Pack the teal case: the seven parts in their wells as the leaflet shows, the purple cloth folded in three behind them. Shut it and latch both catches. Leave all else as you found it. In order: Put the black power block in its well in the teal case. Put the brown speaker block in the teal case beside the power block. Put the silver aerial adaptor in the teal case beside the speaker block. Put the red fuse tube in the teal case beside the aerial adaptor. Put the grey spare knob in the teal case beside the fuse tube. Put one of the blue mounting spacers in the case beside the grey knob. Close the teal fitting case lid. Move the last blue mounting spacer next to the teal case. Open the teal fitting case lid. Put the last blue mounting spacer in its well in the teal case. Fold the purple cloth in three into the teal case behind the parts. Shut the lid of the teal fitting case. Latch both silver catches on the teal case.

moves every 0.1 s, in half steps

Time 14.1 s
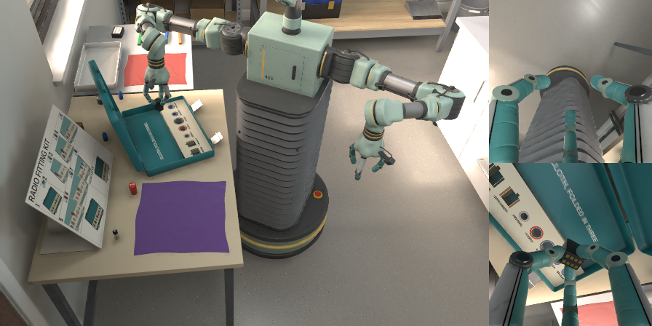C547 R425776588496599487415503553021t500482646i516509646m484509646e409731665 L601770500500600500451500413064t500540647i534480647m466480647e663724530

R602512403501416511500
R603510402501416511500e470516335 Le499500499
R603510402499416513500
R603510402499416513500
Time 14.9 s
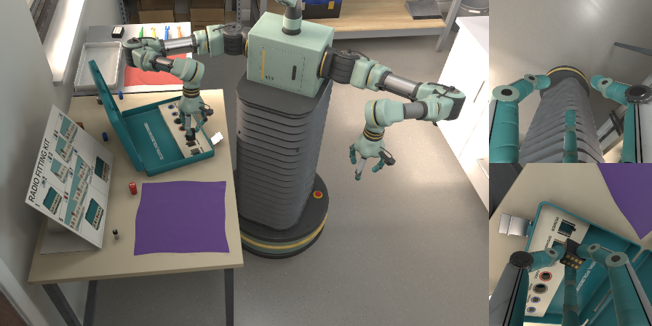C547 R458784556495599484408489463021t500483646i516509647m483509647e406735611 L601770500500600500451500413064t500540647i534480647m466480647e663724530

R527554476499476504500
R508540494
hold
Rm519492490
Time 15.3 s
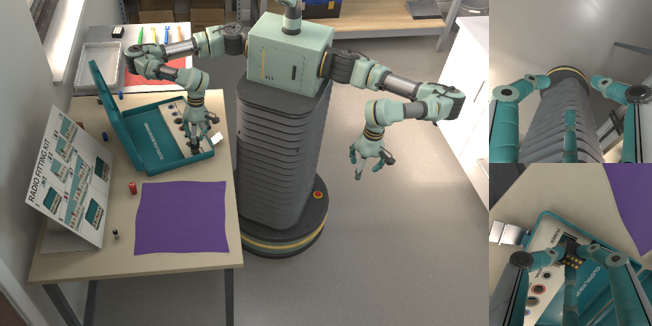C547 R460791554495599484410488457021t500483646i516509647m483509647e407739605 L601770500500600500451500413064t500540647i534480647m466480647e664724530

R500498503
hold
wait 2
R497498503
hold
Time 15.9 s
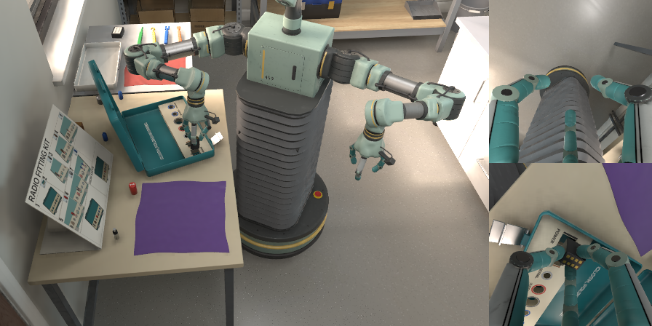C547 R460791554495598483410488457021t500483646i516509647m484509647e407739606 L601770500500600500451500413064t500540647i534480647m466480647e664724530

R497500503
hold
hold
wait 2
R500502503
